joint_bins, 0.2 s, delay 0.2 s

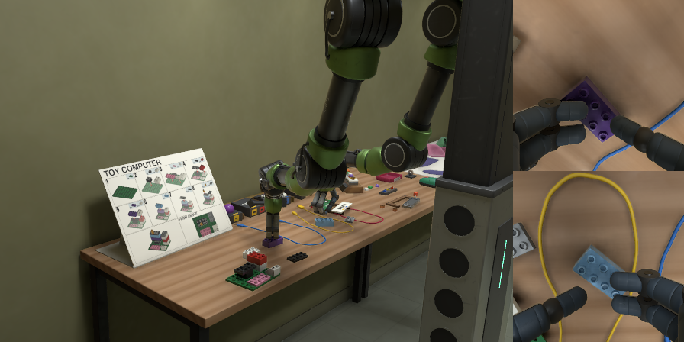R joints 8 11 73 -40 -80 -93, 526 -351 43, 0 0 -100, -3 100 0, 20, tips 0 -19 129, 12 18 131, -12 18 131. L joints -31 19 60 19 -42 150, 543 -81 27, -1 0 -100, 64 -77 0, 19, tips 0 19 130, 12 -18 130, -12 -18 130. Torso joints 738. Base. Camera -494 1161 672, 64 -72 -26, -74 -67 2

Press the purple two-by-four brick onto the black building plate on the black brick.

128 128 128 128 128 128 41 128 128 128 128 128 128 128 128 128 128 129 126 128 129 127 20 128 126 128 128 130 128 128 130 128 128 128 128 128
